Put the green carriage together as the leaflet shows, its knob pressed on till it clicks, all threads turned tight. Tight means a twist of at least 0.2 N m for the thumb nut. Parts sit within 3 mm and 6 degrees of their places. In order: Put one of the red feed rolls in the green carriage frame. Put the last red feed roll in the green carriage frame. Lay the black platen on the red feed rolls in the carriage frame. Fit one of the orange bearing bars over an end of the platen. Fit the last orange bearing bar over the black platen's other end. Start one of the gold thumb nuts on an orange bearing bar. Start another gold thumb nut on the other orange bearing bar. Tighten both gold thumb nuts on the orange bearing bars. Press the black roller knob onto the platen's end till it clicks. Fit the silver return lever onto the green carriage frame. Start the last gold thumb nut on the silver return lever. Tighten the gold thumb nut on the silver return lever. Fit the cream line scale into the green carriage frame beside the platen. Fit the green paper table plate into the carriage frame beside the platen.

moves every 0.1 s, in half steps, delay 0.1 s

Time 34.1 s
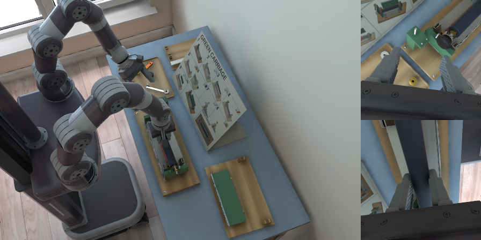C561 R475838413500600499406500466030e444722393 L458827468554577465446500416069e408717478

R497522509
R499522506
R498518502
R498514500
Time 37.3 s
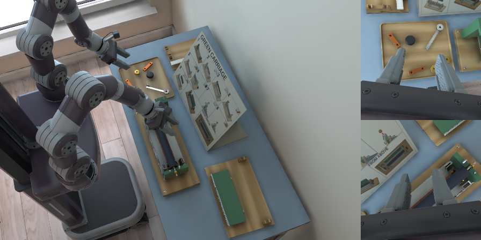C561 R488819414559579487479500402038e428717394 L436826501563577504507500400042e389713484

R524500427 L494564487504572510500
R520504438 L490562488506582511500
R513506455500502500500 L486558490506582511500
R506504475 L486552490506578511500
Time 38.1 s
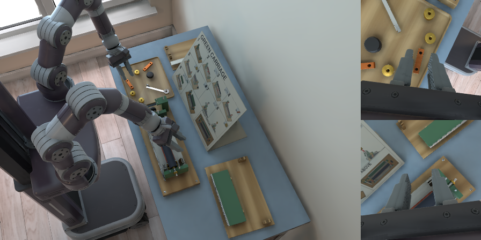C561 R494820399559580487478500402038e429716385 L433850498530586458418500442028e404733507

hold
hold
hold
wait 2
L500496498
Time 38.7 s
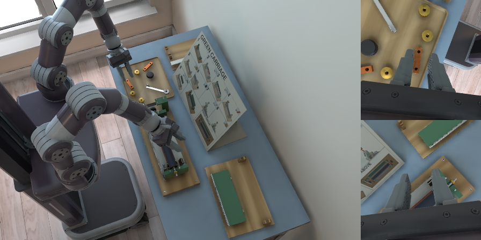C561 R494820399559580487478500402038e429716385 L433851498526587457415499447028e406735507

hold
L499498496
hold
hold
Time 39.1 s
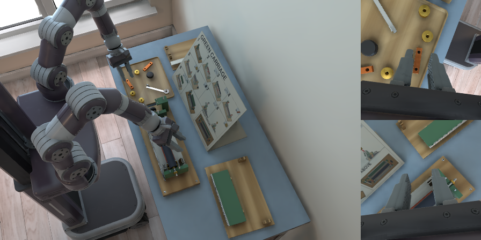C561 R494820398559580487478500402038e429716385 L433850498526587457415499447028e406734507

L505512491
L510526484
L511538482502498500500
L509546482
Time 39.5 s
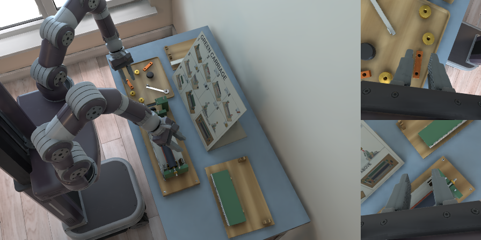C561 R494820399559580487478500402038e429716385 L434855496526587457415499447028e408737507

L506538489
L501524496
L498514498
hold
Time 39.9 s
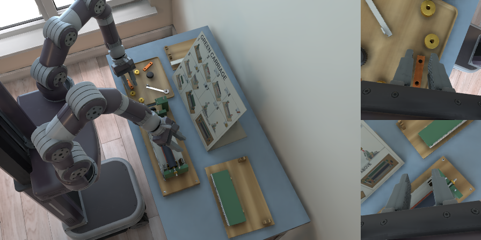C561 R494820399559580487478500402038e429716385 L436862494526587458416499446028e412744509

L500500500
hold
L500498498500500498472
hold
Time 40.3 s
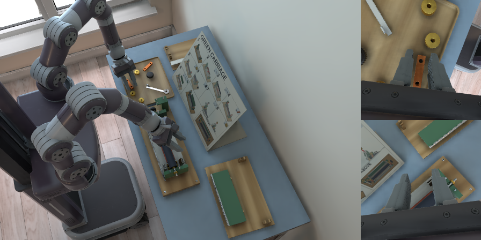C561 R494820398559580487478500402038e429716385 L436863494527587458416500446028e412745509

hold
hold
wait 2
L499470496502506500500
L501442492504520499500
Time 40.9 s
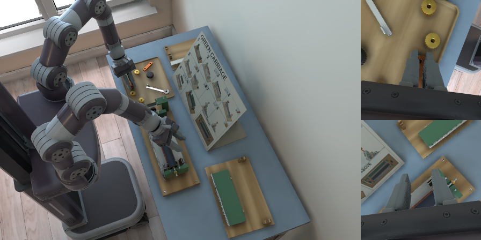C561 R494820399559580487478500402038e429716385 L436863494527586458416500446012e411745509

L505436479505548495500
L507442470507576493500
L509452468509590492500
L509462468509592490500
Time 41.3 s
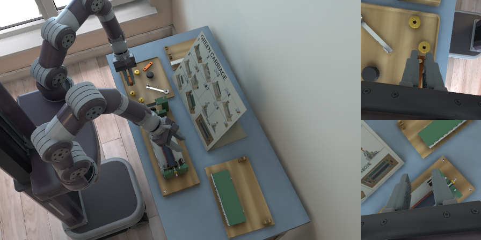C561 R494820398559580487478500402038e429716385 L437851490515588455403505477012e413734502

L509466470509592490500
L510466474509592490500
L510468474507592491500
L510468476505592491500
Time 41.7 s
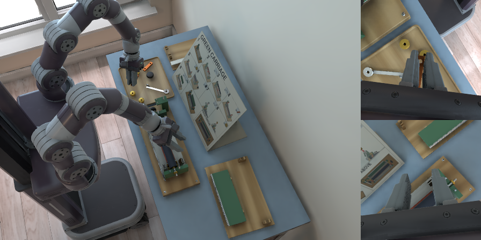C561 R494820398559580487478500402038e429716385 L439843484490591460412511546012e420729490

L512468478505590493500
L512468478505590493500
L514468477503590493500
L515466479503590493500
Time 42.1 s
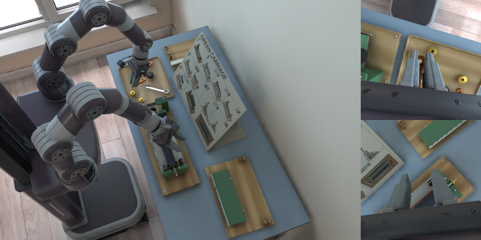C561 R494820398559580487478500402038e429716385 L442836479473594478464512593012e423724477

L517468479505590493500
L519468479505590493500
L521468478505590495500
L523470478505590495500
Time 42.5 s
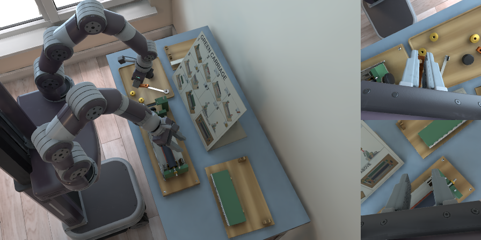C561 R494820398559580487478500402038e429716385 L446829474471596502533508594012e422720465

L522478476505590495500
L522486476505590495500
L526490473505590495500
L528490471507590495500
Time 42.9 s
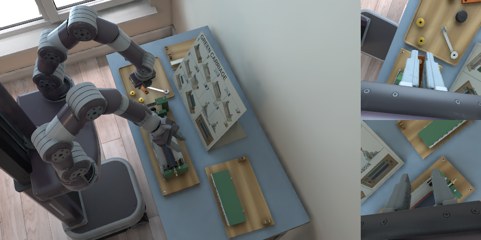C561 R494820398559580487478500402038e429716385 L452825469484596524586502551012e418716455

L529492469509590492500
L529494469509590492500
L531500466509590492500
L532504462511590492500
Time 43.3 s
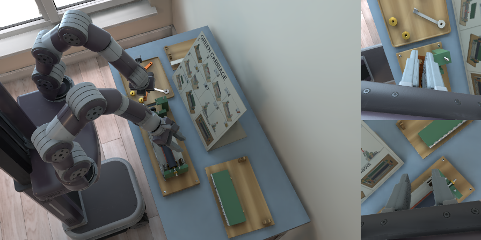C561 R494820398559580487478500402038e429716385 L458823462509594534599497483012e413713448

L532508460511590492500
L530512459511588492500
L526528461511576492500
L521544468509562492500
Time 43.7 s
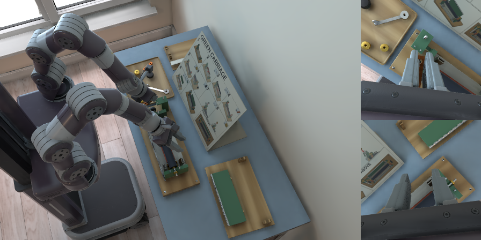C561 R494820398559580487478500402038e429716385 L466825453536589527565497424012e411714446

L512546478505542495500
L506538487504524497500
Re500502500 L503520495502510498500e508518501
hold
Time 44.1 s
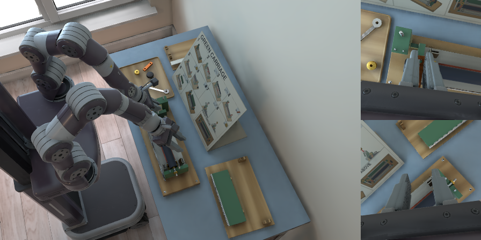C561 R494820398559580487478500402038e429716385 L469835448546587518535501406012e411724445

hold
hold
hold
L498498502
L499498504
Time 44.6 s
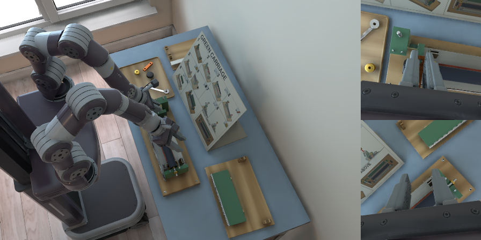C561 R494820398559580487478500402038e429716385 L469836448547587517534500406012e412724445

hold
hold
hold
L500506498
L499514496498500500500
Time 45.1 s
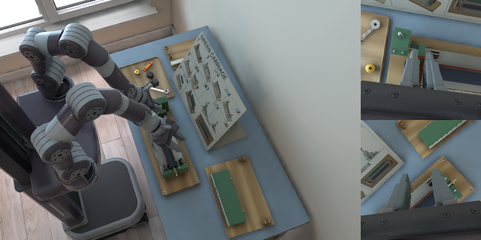C561 R494820398559580487478500402038e429716385 L469836448547587517534500406012e412724445

L499516496
L498514498
hold
L498500500500500498500
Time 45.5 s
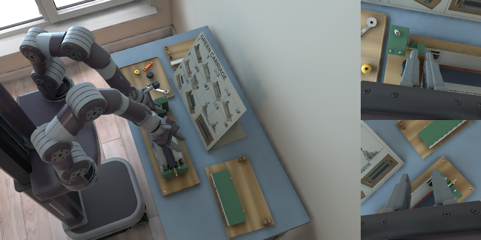C561 R494820398559580487478500402038e429716385 L470839447547587517534500406012e413727445

hold
hold
L498510498
L498520498
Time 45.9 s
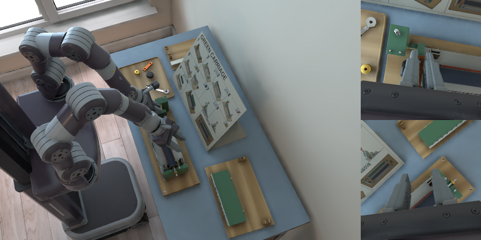C561 R494820398559580487478500402038e429716385 L470839448547587517534499406012e413727445

L498518500
L498512500
L498506498
hold
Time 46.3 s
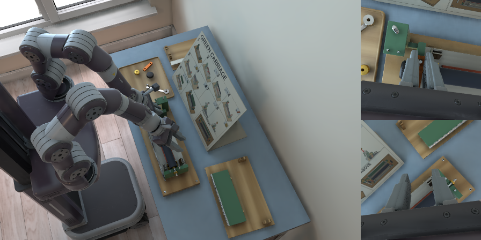C561 R494820398559580487478500402038e429716385 L470843448548586517534499406012e414731445

hold
hold
R508486472500510500500 L498502500500500502510
R517472442500520498500 L498494500500500500519
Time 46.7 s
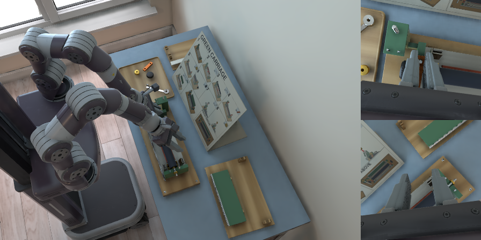C561 R494820398559580486477500403038e429716385 L470843448548586517534499406012e414731445

R525462417498532498500 L498460502
R530456400496540499500 L496424511500498500500
R532460389496544499500 L489418542500492500500
R533464385498546498500 L484428574500486500487
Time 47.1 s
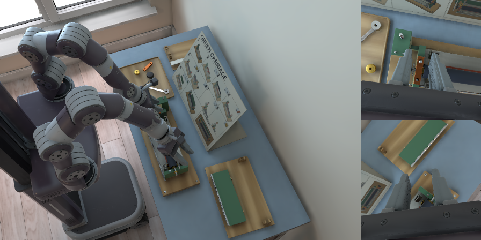C561 R501812378554579471454499411038e430712379 L469833450548586517536499407031e411724446

R531470385498546498500 L479454603500478500500
R531476385500546500500 L475482620500474500509
R530482391500542500500 L474516622500474500500
R527488404500536500500 L474544620500474500500
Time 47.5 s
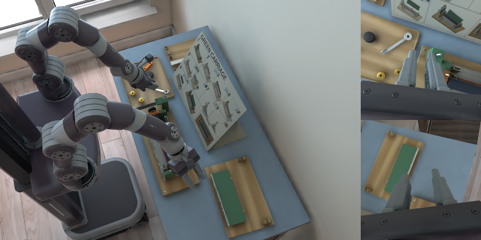C561 R508806353541579455427499432038e436711373 L465825472545586524550498413018e404716455

R520492426500528500500 L471556618502472502500
R512494449500520500500 L471558616502472502500
R504496475 L471558616502474500500
R501498492500504498500 L471556614500476500500
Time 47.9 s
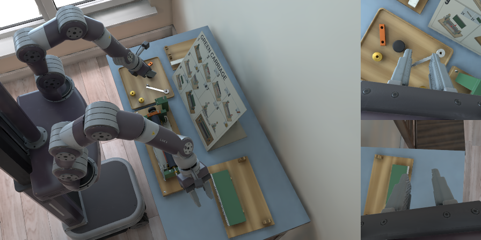C561 R512806339532580449416499446038e443713367 L460838498539587532566498425032e405726466

L472552608500480502500
L476548597502482502500
L482536572502486500500
R498498500 L486522549502490500500
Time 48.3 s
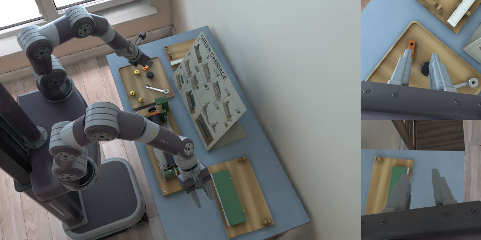C561 R513806339532580449415500447038e443713367 L455849521533587537576499435032e407738479

L490508526
L495502507
hold
hold
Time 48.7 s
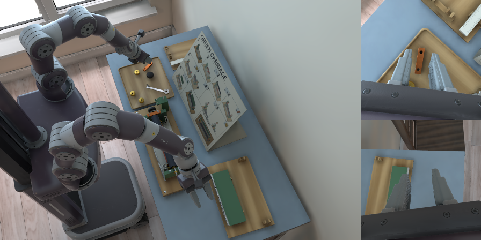C561 R512805339532580449415500447038e443713367 L454851525532587538578499437032e407742482

hold
hold
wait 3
L505512505
L512526512
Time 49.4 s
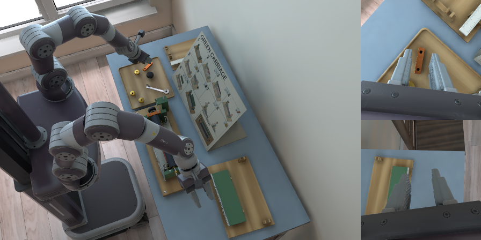C561 R512805339532580449415500447038e443713367 L454851525532587538578499437032e407742482

L514540514
L514546512
L507538507
L500524502
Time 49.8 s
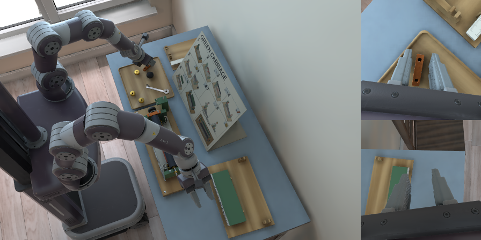C561 R513806339532580449415500447038e443713367 L457861528531587538578499437032e410750485

L498512498
L500504498
hold
hold
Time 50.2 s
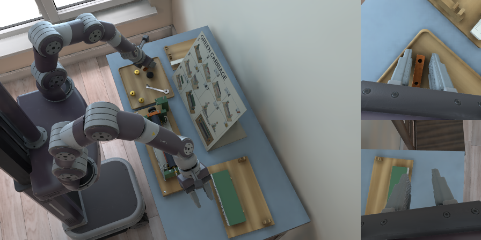C561 R512805339532580449415500447038e443713367 L457863528532587538578499437032e411754485

Re500502500 L498502500500500502468e511496506
Le509496505
hold
hold
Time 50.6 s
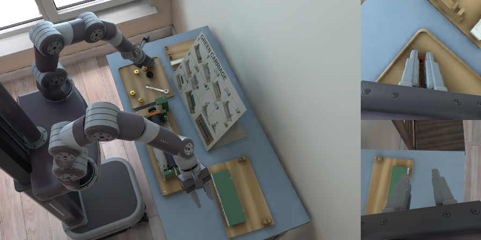C561 R513806339532580449415500447038e443713367 L457863528531587539578500437013e412753486

hold
hold
L499474494
L503444481502502498500
L514426449505508495500
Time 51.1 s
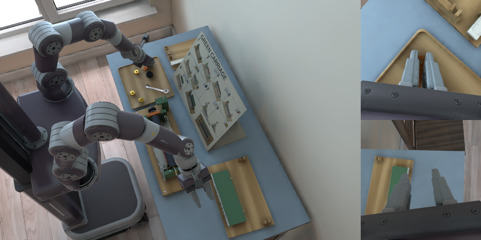C561 R513806339532580449415500447038e443713367 L458860527532587539578500437013e411751485

L521422417509514494500
L526424400511516494500
L531430393509518494500
L530434391507520495500
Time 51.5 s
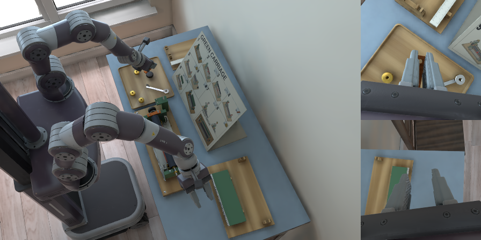C561 R512805339532580449415500447038e443713367 L462844509539582542571502430013e408738473

L530434391507522495500
L530434389505522495500
L528434390506520497500
L528438388504520497500
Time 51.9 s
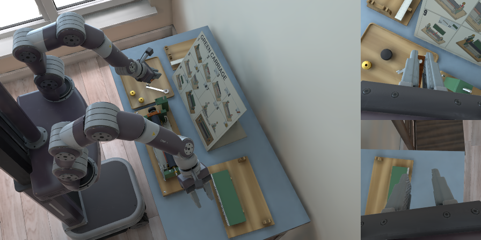C561 R513805339532580449415500447038e443713367 L469829485548578539560504420013e405727460

L529444386502520498500
L531466381500520500500
L530490375498520502500
L529506373498518500500
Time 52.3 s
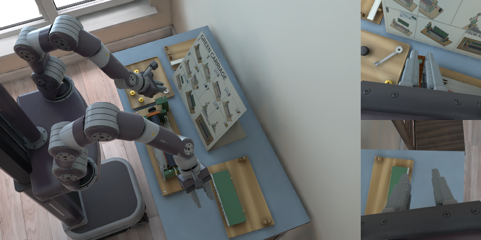C561 R513806339532580449415500447038e443713367 L476821460553577534548505412013e405719449

L529516373496514503500
L529518371494512503500
L527518372494512503500
L527520374495510505500
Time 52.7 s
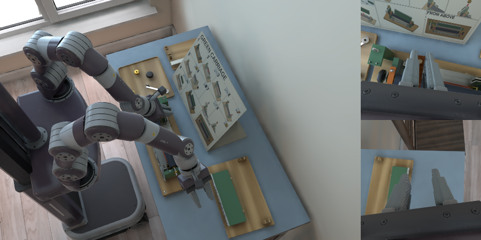C561 R513806339532580449415500447038e443713367 L482824432555579527539505408013e413723436

L527520374493506507500
L525520374491504508500
L525520374491504508500
L523522385491504506500
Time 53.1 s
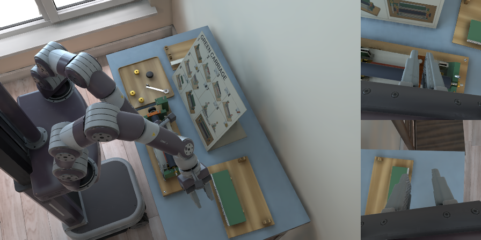C561 R513806339532580449415500447038e443713367 L489829404551583522535503407013e419730422

L520524401493502505500
L512524429493500505500
L507520454
L502510477
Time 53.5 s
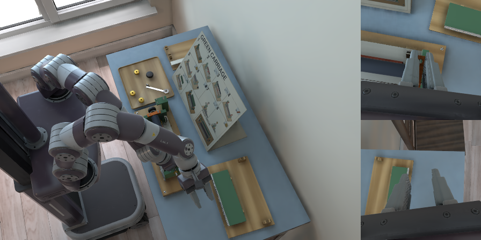C561 R513806338532580449415500447038e443713367 L493835386547587518535500406013e424741411

hold
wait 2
L498498500
hold
L494502499
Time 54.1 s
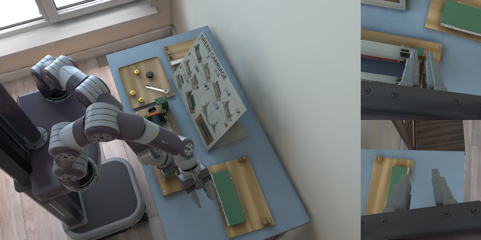C561 R513806339532580449415500447038e443713367 L493836384547587517535500406013e424743410

L489510498
L487516496
L491516497498502500500
L496510501
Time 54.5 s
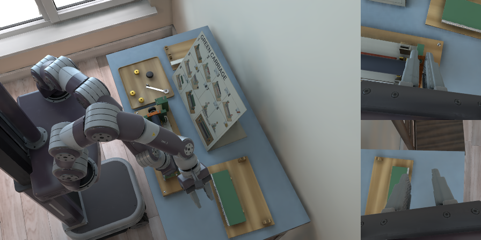C561 R513806339532580449415500447038e443713367 L491838383547587517534499406013e424745409

hold
hold
L498498502
L498490502
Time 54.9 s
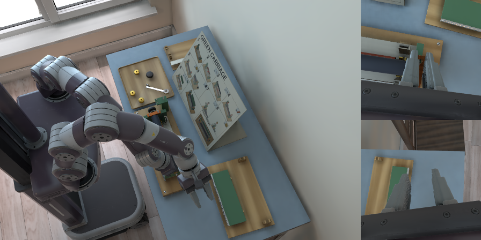C561 R513806339532580449415500447038e443713367 L492839383547587516534499406013e424745409

L498482502
L496480501
L496486501
hold
